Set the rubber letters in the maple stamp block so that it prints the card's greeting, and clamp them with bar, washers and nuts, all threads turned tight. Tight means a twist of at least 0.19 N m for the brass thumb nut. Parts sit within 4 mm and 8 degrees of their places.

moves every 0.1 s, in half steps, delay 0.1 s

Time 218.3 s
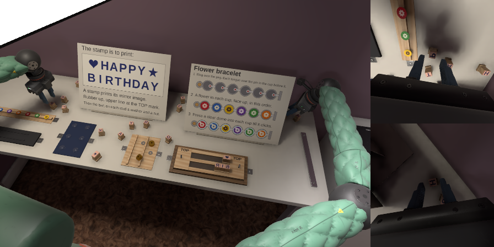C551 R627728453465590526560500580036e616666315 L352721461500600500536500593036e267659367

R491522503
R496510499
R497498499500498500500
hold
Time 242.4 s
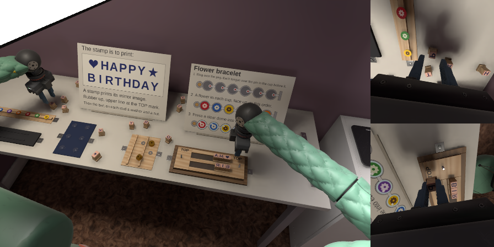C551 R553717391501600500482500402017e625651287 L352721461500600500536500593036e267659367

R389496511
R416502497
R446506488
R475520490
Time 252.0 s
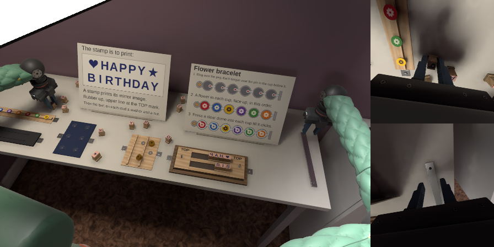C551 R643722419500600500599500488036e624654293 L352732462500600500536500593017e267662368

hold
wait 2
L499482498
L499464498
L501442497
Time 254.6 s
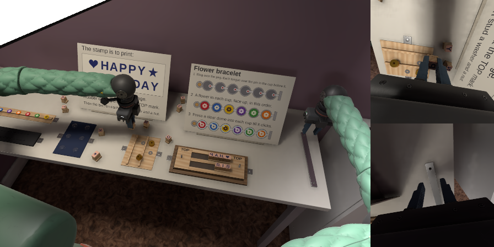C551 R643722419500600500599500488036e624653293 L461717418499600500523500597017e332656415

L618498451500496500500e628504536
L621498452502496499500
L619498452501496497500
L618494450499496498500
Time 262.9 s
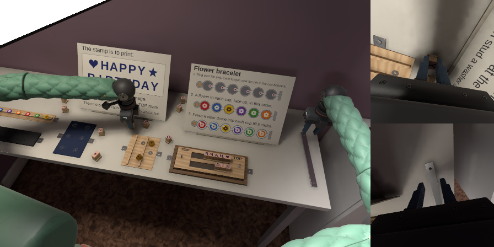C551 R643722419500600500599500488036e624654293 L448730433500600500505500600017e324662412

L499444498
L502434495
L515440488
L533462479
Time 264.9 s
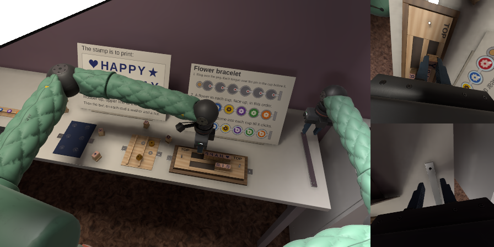C551 R643722419500600500599500488036e624654293 L524721393499600500517500599017e401657420

L497532499
L497524499
hold
hold
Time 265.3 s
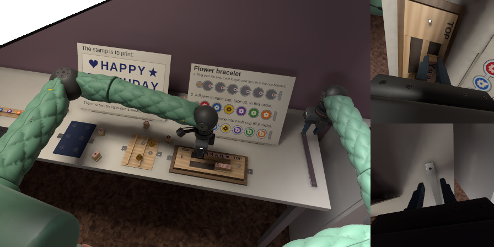C551 R643722419500600500599500488036e624654292 L524726393499600500517500599017e401660420

L497496499
L497498499
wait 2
L501500497
L505504496
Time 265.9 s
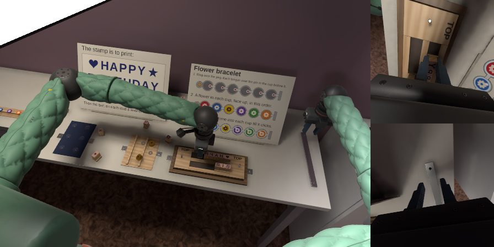C551 R643722419500600500599500488036e624654293 L524726393500600500517500599017e401660420

L503508497
L500510500
L498508501
L500504500
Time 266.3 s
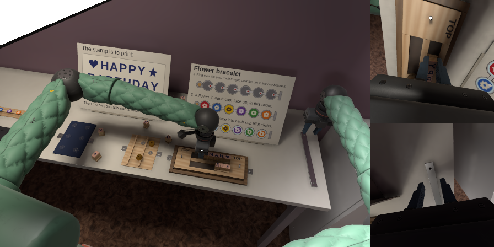C551 R643722419500600500599500488036e624654293 L525728393499600500517500598017e402661420

hold
hold
hold
L497498499
hold
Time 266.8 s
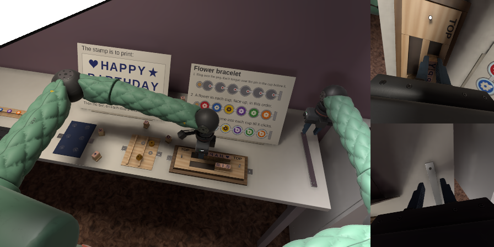C551 R643722419500600500599500488036e624654293 L525728393499600500517500599017e402661420

hold
hold
L497496499
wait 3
L497496499500500500519
hold
hold
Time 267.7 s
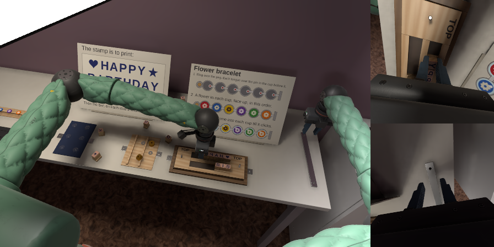C551 R643722419500600500599500488036e624654293 L525728393499600500517500598025e402661420

hold
L499494498
L499482498
L497470499
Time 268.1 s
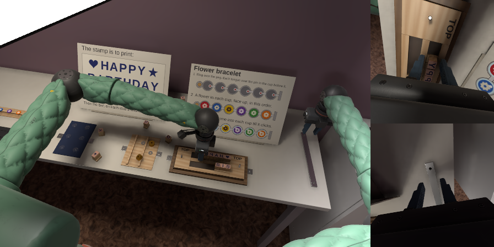C551 R643722419500600500599500488036e624654293 L525728393499600500517500598036e402661420

L491464499502502499500
L482464498502508499500
L459476498500520500500
L431490498500534500500
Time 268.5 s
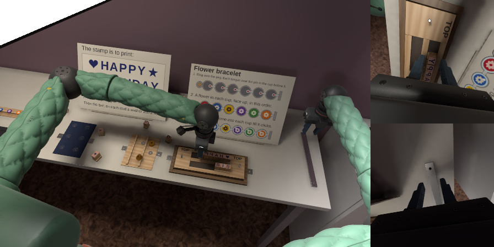C551 R643722419500600500599500488036e624654293 L521721393500600501525499597036e398657421

L401498498500548500500
L382498496498560501500
L372496498498566501500
L371496496501570502500
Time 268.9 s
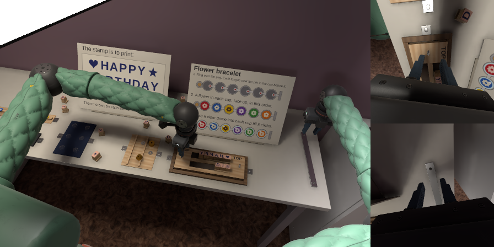C551 R643722419500600500599500488036e624654293 L497721393500600500562500578036e375657422

L369498497501572502500e382502492
L369498497499572503500e374502486
L371498496498568501500e375500478
Re494506519 L369500497498568501500
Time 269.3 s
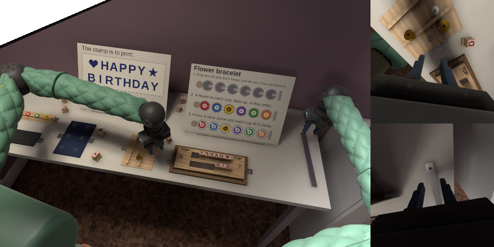C551 R643722419500600500599500488036e624654293 L473720392500600501591500542036e347656419

L367498497501570502500
L367492497501572502500
L367500497499570503500
L374498499498566501500
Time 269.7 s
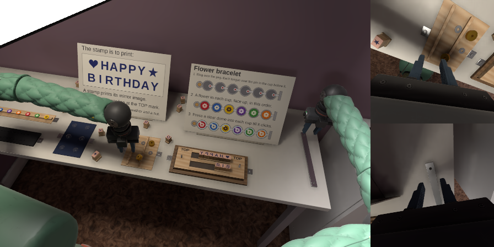C551 R643722419500600500599500488036e624654293 L444721392500600501599500489036e316657408

L387496499500560500500
L403498497501550502500e409502442
L433500497499534503500e445500460
L459502498499520503500
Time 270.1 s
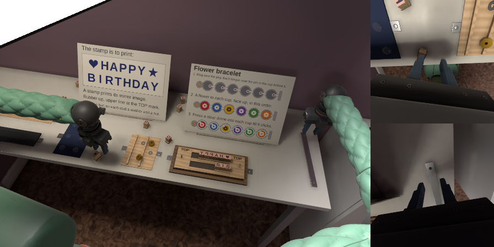C551 R643722418500600500599500488036e624654293 L421721392500600501587500450036e295657395

L481502501500508500500
L494500500500502500500
L497498499
hold
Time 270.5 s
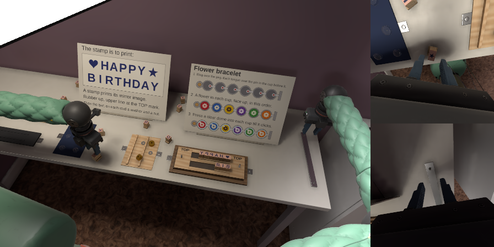C551 R643722419500600500599500488036e624654293 L418721392500600500583500445036e292658393

hold
hold
L499498498
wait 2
L499500498
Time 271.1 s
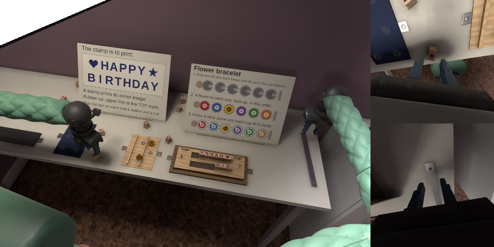C551 R643722419500600500599500488036e624654293 L418721392500600500584500445036e292658394

L499508498
L497518499
L497532499
L497544499
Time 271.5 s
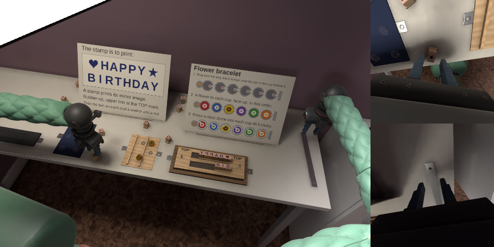C551 R643722419500600500599500488036e624654293 L418726392499600500584500445036e293660394

L497538499
L497524499
L497510499
L497502499
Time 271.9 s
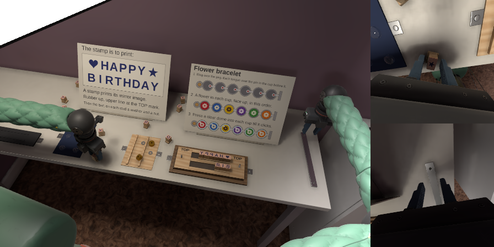C551 R643722419500600500599500488036e624654293 L418732392500600500584500445036e293664394

hold
L499498498500500500464
hold
hold
hold
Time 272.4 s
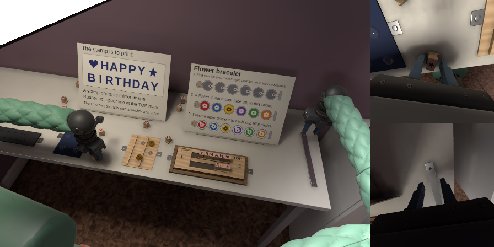C551 R643722419500600500599500488036e624654293 L418732392499600500584501445021e293664394

hold
hold
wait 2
L497484499
L497466499e506482504
